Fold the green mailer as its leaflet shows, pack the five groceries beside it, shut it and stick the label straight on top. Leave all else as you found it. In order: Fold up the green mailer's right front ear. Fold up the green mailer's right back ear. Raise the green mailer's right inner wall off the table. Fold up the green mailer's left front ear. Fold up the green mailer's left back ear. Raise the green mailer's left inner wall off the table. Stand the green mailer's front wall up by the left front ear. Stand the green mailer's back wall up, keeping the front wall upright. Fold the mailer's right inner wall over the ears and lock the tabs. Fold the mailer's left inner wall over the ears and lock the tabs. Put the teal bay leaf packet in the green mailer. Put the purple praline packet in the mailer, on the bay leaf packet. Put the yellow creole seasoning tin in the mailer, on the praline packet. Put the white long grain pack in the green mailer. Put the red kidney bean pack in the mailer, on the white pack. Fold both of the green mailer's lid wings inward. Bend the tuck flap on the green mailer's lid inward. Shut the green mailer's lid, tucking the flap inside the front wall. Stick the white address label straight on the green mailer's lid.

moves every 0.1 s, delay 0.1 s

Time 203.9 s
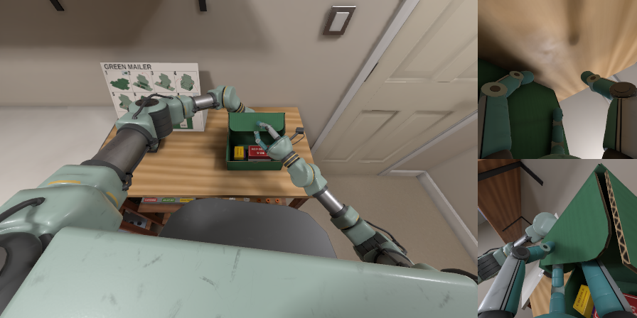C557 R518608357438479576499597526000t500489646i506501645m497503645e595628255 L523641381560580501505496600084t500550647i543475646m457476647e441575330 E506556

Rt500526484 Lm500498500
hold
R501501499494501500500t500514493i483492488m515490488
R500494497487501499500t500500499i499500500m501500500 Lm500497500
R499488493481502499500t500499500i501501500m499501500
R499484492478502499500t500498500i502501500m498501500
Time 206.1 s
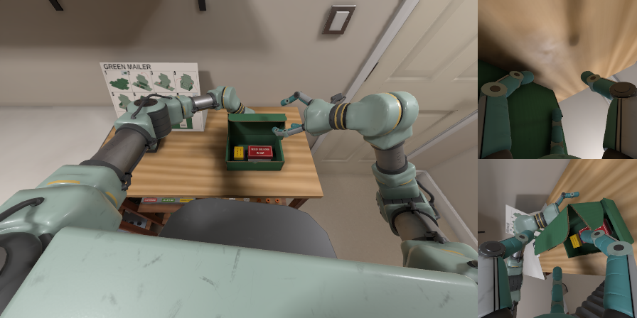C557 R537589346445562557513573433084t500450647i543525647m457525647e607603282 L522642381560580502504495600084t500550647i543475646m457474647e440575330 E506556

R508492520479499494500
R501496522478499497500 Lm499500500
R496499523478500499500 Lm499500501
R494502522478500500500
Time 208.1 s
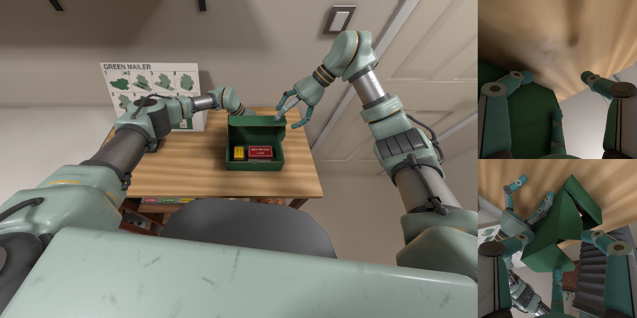C557 R539600358450587495518504402084t500450647i543525647m457525646e598579304 L522642380560580502504495600084t500550647i543475646m456475647e440575330 E506556

R499524472501500500500m500501500
R499527476502500500500
R499530478502500500500e504529481
R499531481503500500500e502529481
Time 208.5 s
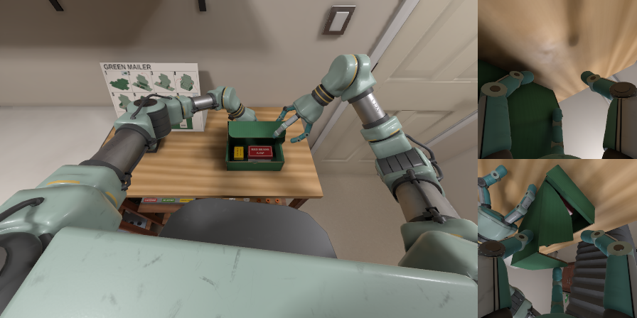C557 R539608348450587496518506402086t500449647i543525647m456526646e602589297 L522642381560580502504495600084t500550647i543475646m456475647e440575330 E506556

R499530489504500500500i499499500e499526483
R499528499506500500500t500505500i494496500m506496500
R499522508507500500500t500507499i492495499m508494499
R499517512508500499500t500506499
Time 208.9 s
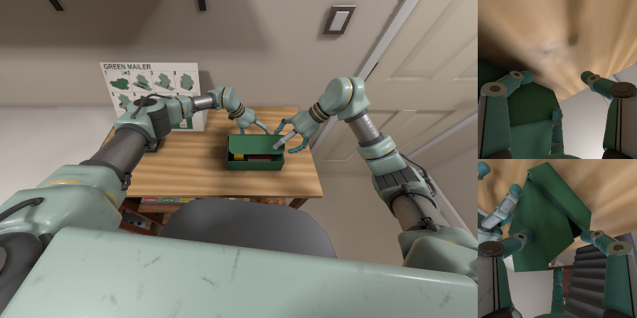C557 R539619344450586500518511402085t500449647i542524647m456527646e602598291 L522641381560580502504495600084t500550647i543475646m456475647e439575330 E506556

R500513509510500499500
R500512504511500499500t500501500i500501500m504494500
R500508500509500499500t500498501i503502501m503496501
R500504500t500497501i504502501m502498501
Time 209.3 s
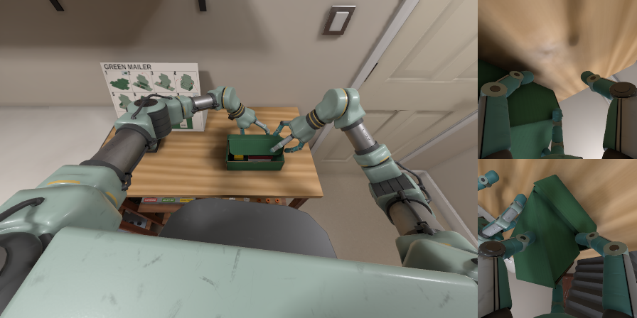C557 R539624347450586510519522404076t500453646i536520646m457525646e602602287 L522642381560580502504495600084t500550647i543475646m456475647e440575330 E506556

Ri504502500m502499500
Rm501499500
Rt500499500i502501500
Ri504502500m501498500
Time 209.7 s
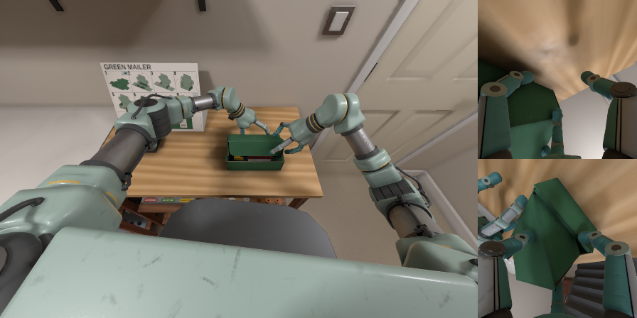C557 R539625347450586513519526405082t500451647i540523646m456526646e602604286 L522642381560580502504495600084t500550647i543475646m456475647e440575330 E506556

R499501499502501500500
R499508496510501500500
R499515493518500500500m502497501
R500519491522500499500e509524463
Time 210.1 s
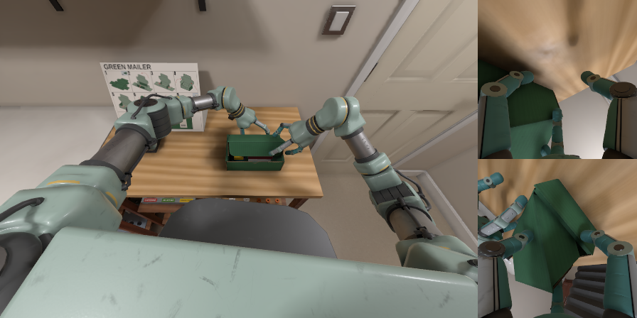C557 R539627347450584519519532407086t500450647i543525646m455527646e603605284 L522642381560580502504495600084t500550647i543475646m456475647e440575330 E506556

R499518492520500499500m503496501e507521465
R499512495513501499500t500501500m504496500e504513477
Rt500502500
Rt500503500m504496500
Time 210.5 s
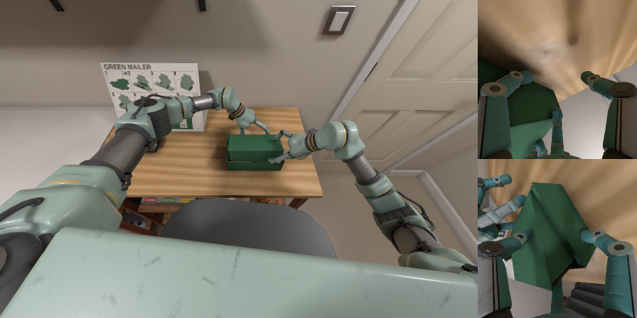C557 R539632345450579536519550416087t500448647i543525646m455526647e605613272 L522642381560580502504495600084t500550647i543475646m456475647e439575330 E506556

R499500501501500500500
Rt500504500m504497500
Rm505497500
R500499500499498499500t500504500
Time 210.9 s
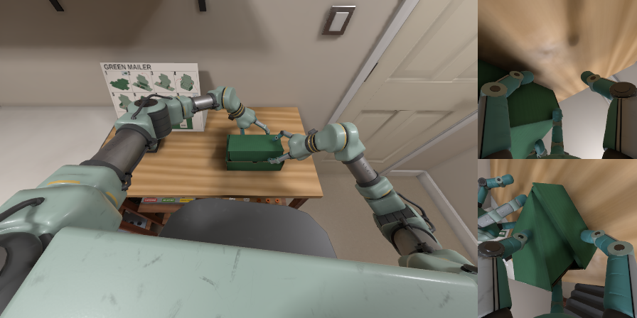C557 R539632345450578537519551416086t500448647i543525646m455525647e606613271 L522642381560580502504495600084t500550647i543475646m456475647e440575330 E506556

R503498499493491496500t500505499
R505498498487485494500
R505499495483486495500
R502502492483492498500t500506500m505497500
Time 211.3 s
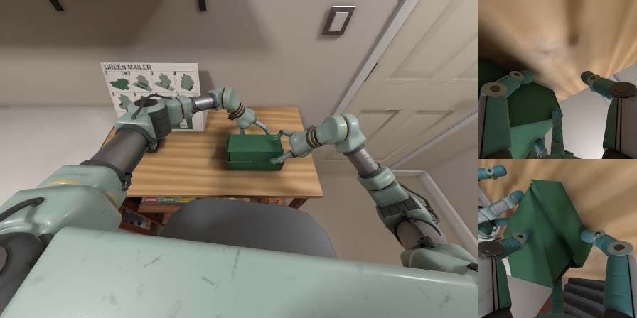C557 R540632345450583524530543415086t500448646i543525646m456526647e607609275 L522642381560580502504495600084t500550647i543475646m456475647e440575330 E506556

R500504491483497499500t500507500
R499505492485500500500
R499506494488500500500t500507500
R499507496492500500500m498501500
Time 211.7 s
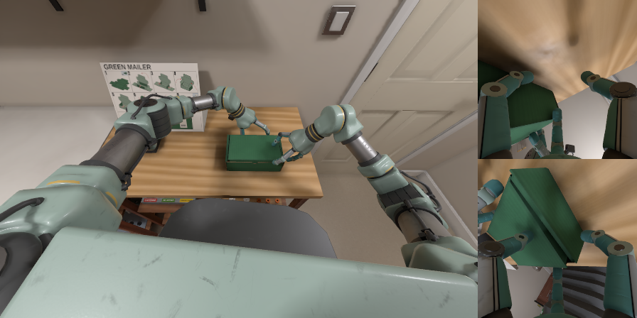C557 R540633342450586506534526410081t500450646i543525646m460523647e607604282 L522642381560580502504495600084t500550647i543475646m456475647e440575330 E506556

Rm497502500
R499503498t500503500m496502500
R499503498498500499500
Rt500503500
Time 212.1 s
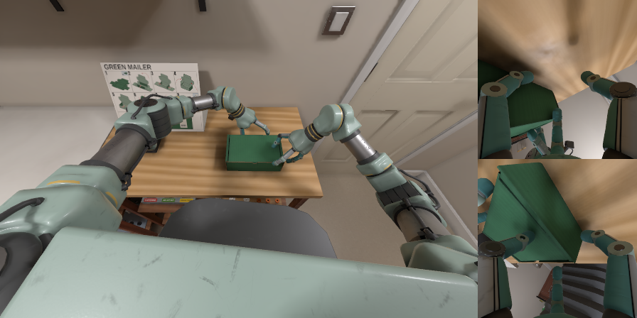C557 R540634341449586502534522409082t500451646i543525646m458525647e606603283 L522642381560580502504495600084t500550647i543475646m456475647e440575330 E506556

Rt500503501
R499500499t500507500i495498500m504497500 L499495500t500495500i496503500m504503500
R499489499t500513500i489494500m510494500 L499480503t500488500i490506500m510506500
R501476499t500512500m510494500 L499461506t500488500i490506500m510506500
R512468499t500512500i490494500m511494500 L499445505t500488500i490506500m510506500
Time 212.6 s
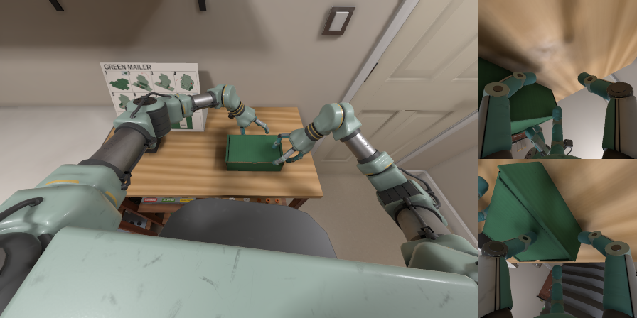C557 R541633341450586501534521408069t500459647i537521647m462521647e606602283 L522638382560580502504495600070t500542647i538478647m462478647e440574330 E506556

R521468500499502498500t500512500i490494500m511494500 L495441499501500501500t500488500i490506500m511506500
R521472506498507491500t500510500i490494500m511494500e507476513 L477455489503498504500t500488500i490506500m511506500
R513475513496513484500t500505499i494496499m506496498 L458474480506496508500t500488500i490506500m511506500e452466496
R505483521495519476500t500514495i483490493m518490492 L442489475508495511500i490506500m511506500
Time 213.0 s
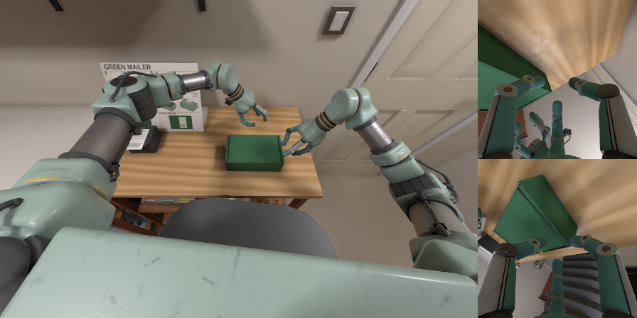C557 R547623342455589501531517407041t500472647i525515647m475514647e610595285 L518621381558582505503492600042t500527647i526485647m474485647e433562332 E506556

R503490526494522471500t500503499i497498499m504498499e481456542 L437494473509495511500t500495500i496502500m505503500
R503496528493524469500t500508497i490494496m511494496e477448544 L436497472510495512500t500496500i495503500m505503500
R506498526494523471500t500494503i506504504m493504504e475445541 L437498471510495512500t500497499i496502499m504503498
R505498517497516480500i505503503e480460528 L438497471510495512500t500492496i489506495m511507494
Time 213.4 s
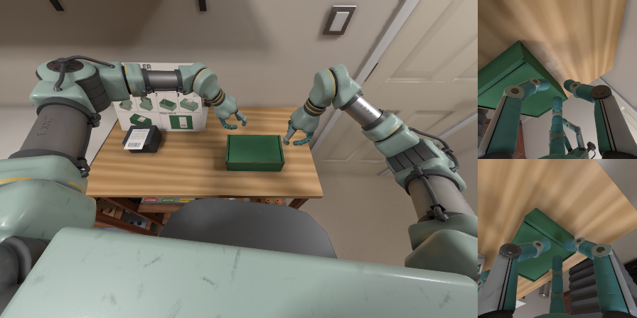C557 R550620351487599501508502400021t500480644i516509643m485508643e605581299 L497619372545587518498480598025t500520647i519489647m482490647e413551328 E506556

R504498507e488481514 L438497471509494513500t500499500i498501500m501500500
L439498471509494513500
R501499498500500500500 L439497472509494513500m495497503
L439498472509495512500t500502501i502499501
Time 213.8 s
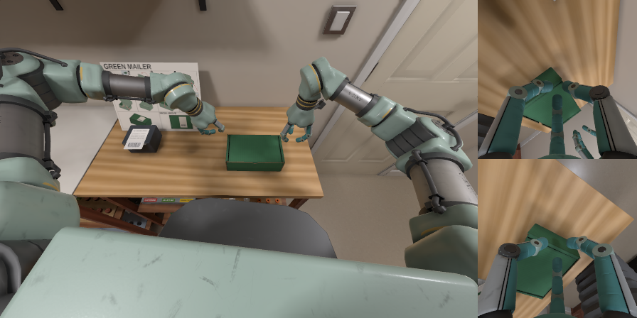C557 R551620355500600500498500400035t500474647i522513646m478513647e601571305 L474619363530590532495468595019t500518646i515491646m485491646e397543319 E506556

R500499499 L443498475509495511500
L461499483506497508500
hold
hold
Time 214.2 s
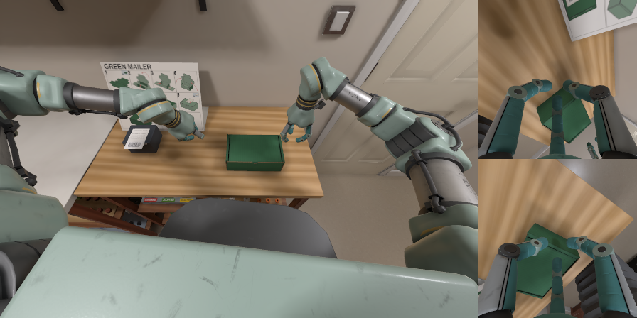C557 R551620355500600500498500400035t500474647i522513646m478513647e601571306 L456618356518589542494459591022t500519647i516491647m484491647e384542309 E506556

L501498499
R501499499
hold
hold
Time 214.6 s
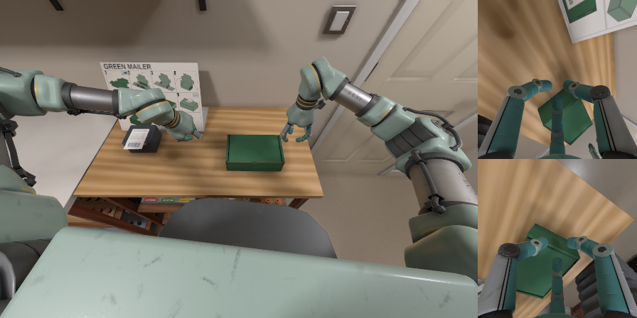C557 R551620355500600500498500400035t500474647i522513646m478513647e601571305 L455618356517589542495459591022t500519647i516491647m484491647e383541308 E506556

R500498498
hold
L501499499
R501499498
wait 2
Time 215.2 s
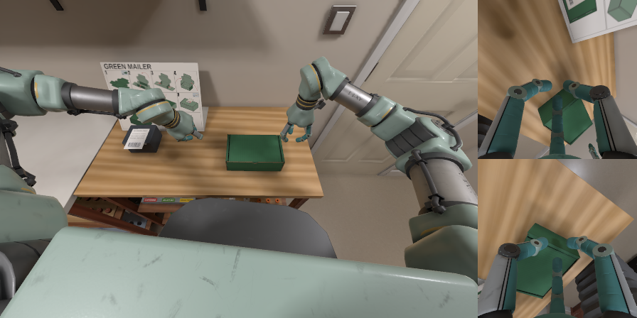C557 R551620355500600500498500400035t500474647i522513646m478513647e601571306 L455618356517589542495459591022t500519647i516491647m484491647e383541308 E506556

hold
L501499498
L502501497500501499500
L503505494499503498500
L504509491497505496500
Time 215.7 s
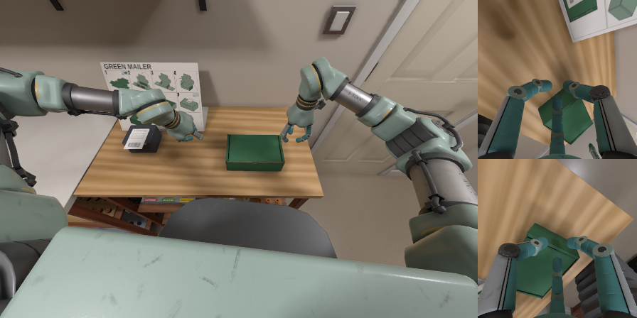C557 R551620354500600500498500400035t500474647i522513646m478513647e601571305 L456619356518589541495459591022t500519647i516491647m484491647e383542308 E506556

L506513488496507495500
L508516484495509493500
L510518481495511490500
L511519478495512487500
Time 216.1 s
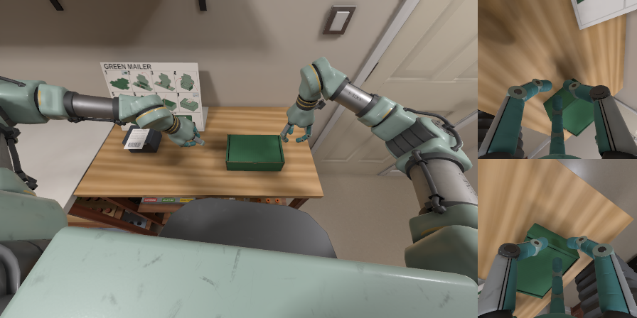C557 R551620354500600500498500400035t500474647i522513646m478513647e601571305 L458624351527590535501464593022t500519647i516491647m484491647e381545307 E506556

L512519477496512485500
L511518477498512483500
L510516478500511482500
L507513479502509480500
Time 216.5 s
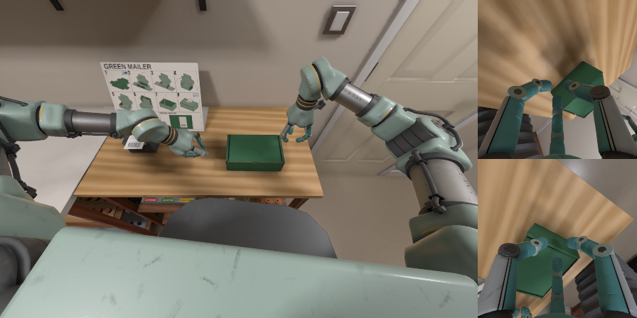C557 R551620354500600500498500400035t500474647i522513646m478513647e601571305 L463631344548584525509467594022t500519647i516491647m484491647e377552302 E506556

L504510482505507479500e484525475
L498507486508504479500e482523471
L492504491511500480500e482520469
L484502496515496482500e483516467
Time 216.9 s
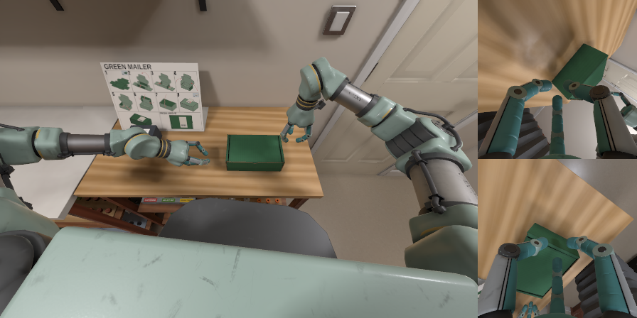C557 R551620354500600500498500400035t500474647i522513647m478513647e601571305 L464635338569568525507459591022t500519647i516491647m484491647e370561293 E506556

L476500499517492485500
Re498500502 L467500502519489489500e485509467
L458500504521486493500e486504468
L449500506522484498500e487500469
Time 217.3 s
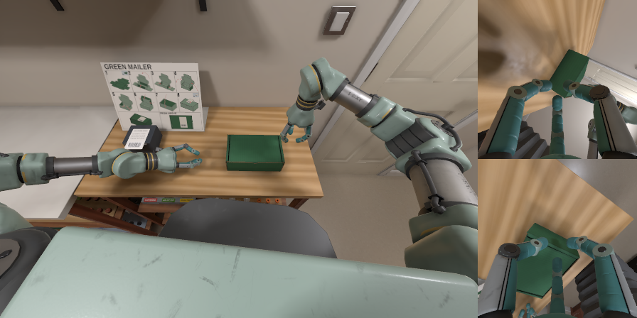C557 R551620355500600500498500400035t500474647i522513646m478513647e601571306 L455635339576548544490442581022t500519647i516491647m484491647e364566281 E506556

R501499499 L442500505523482503500
L436499504522481508500
L433498501521480511500
L432498498519481514500
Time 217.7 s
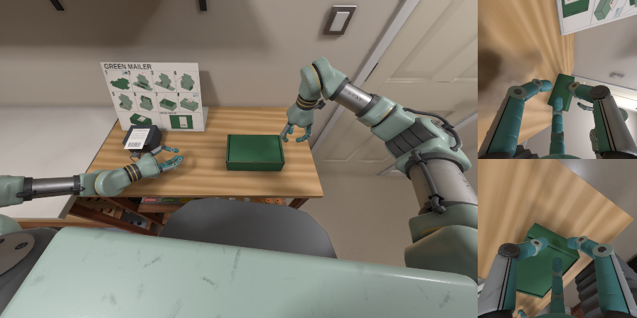C557 R551620355500600500498500400035t500474647i522513646m478513647e601571306 L433635342562535570478422559022t500519647i516491647m484491647e359565269 E506556

L433497495517482517500
L436496492515483518500
L441494490513485519500
L447493489511487518500
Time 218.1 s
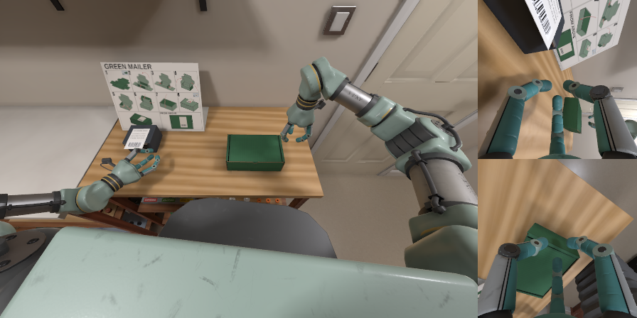C557 R552620355500600500498500400035t500474647i522513646m478513647e601571306 L409634341538529588485408537022t500519647i516491647m484491647e357561260 E506556

L455492490509489516500
L464493491507491514500
L472494492505493511500
L481495494503495508500
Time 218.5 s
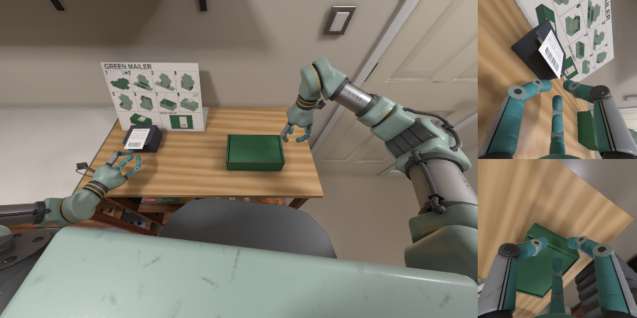C557 R552620355500600500498500400035t500474647i522513646m478513647e601571306 L393632338521525594499403526022t500519647i516491647m484491647e356557256 E506556

L490496496502497505500
hold
hold
hold
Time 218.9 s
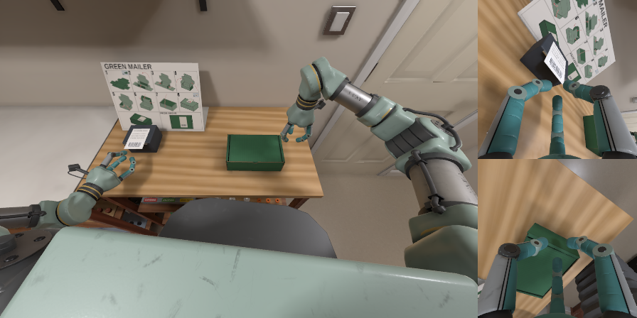C557 R552620355500600500498500400035t500474647i522513646m478513647e601571306 L388631337516524596504403524022t500519647i516491647m484491647e355556254 E506556

L501499499
hold
L501502507
L501509524
L501512535500500499500
L501509533
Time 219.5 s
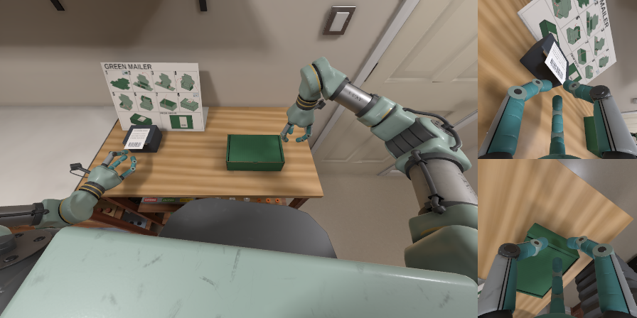C557 R552620355500600500498500400035t500474647i522513647m478513647e601571306 L388632340516524596504403524022t500519647i516491647m484491647e356558256 E506556

L501502523
L501498513
L501498506
hold
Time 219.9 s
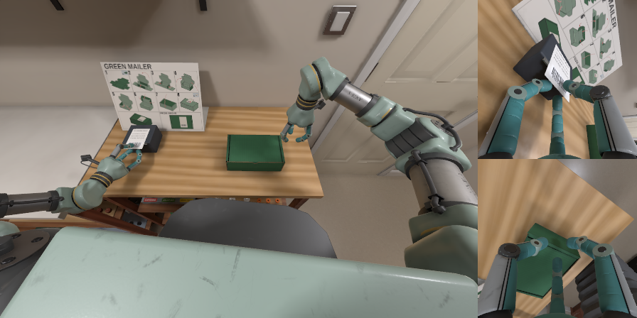C557 R552620355500600500498500400035t500474647i522513646m478513647e601571305 L389635350517524596503403524022t500519647i516491647m484491647e357562261 E506556

hold
L501498500
hold
hold
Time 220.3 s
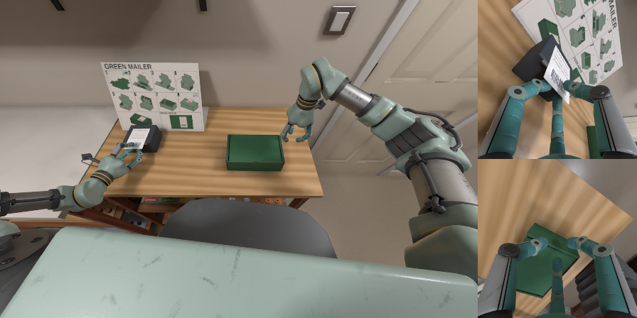C557 R552620355500600500498500400035t500474647i522513647m478513647e601571306 L389635351516524596503403524022t500519647i516491647m484491647e357562261 E506556

hold
hold
L502498499
hold
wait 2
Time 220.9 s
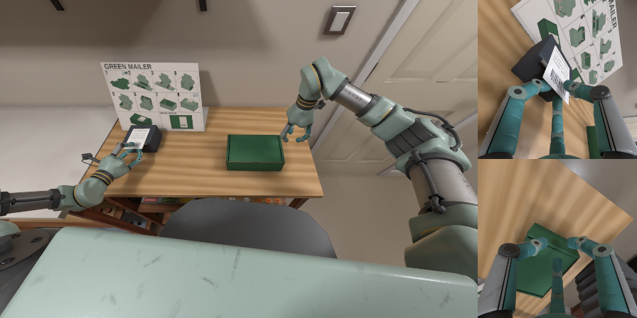C557 R552620355500600500498500400035t500474647i522513646m478513647e601571306 L389635351516524596503403524022t500519647i516491647m484491647e357562262 E506556

Lt500496500i497502500m503502500
Lt500495500i496502500m505503500
Lt500494500i496503500
Lt500494500i495503500m505503500
Lt500495500i495503500m505503500
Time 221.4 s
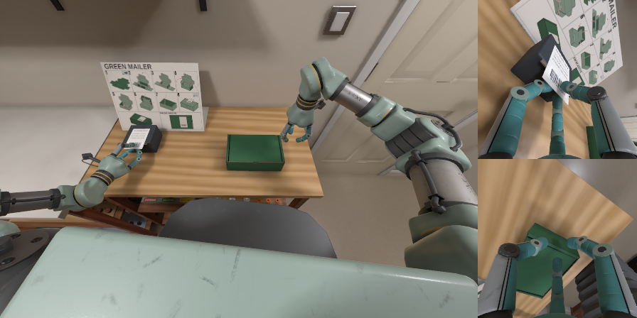C557 R552620355500600500498500400035t500474647i522513646m478513647e601571306 L389635351516524596503403524013t500514647i513492647m487493647e357562261 E506556

Lt500494500i495502500m505503500
Lt500494500i495503500m505503500
Lt500500499i495503499m506503499
Lt500496498i497502498m504502498
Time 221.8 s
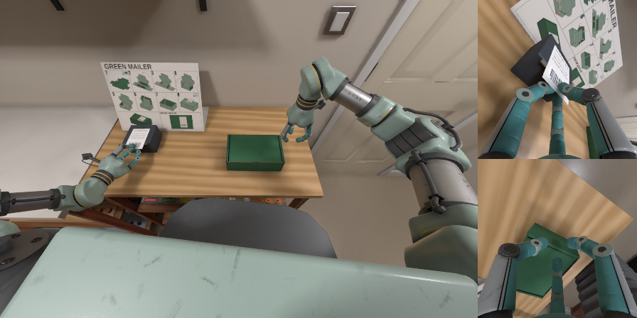C557 R552620355500600500498500400035t500474647i522513647m478513647e601571306 L389635351516524596503403524003t500509648i508495647m491495648e357562262 E506556

Lt500491495i491506494m509506493
Lt500486493i486508490m514509490
Lt500485492i484510489m516510489
L501498498m515510489
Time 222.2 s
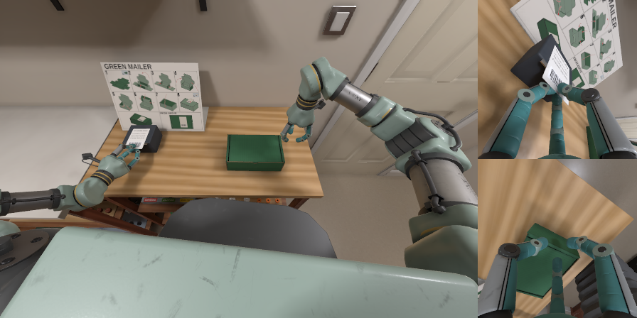C557 R552620355500600500498500400035t500474647i522513646m478513647e601571306 L389635351516524596503403524000t500508647i507496646m494496646e357562261 E506556

L501495496
L501491492
L501486486
L501481480
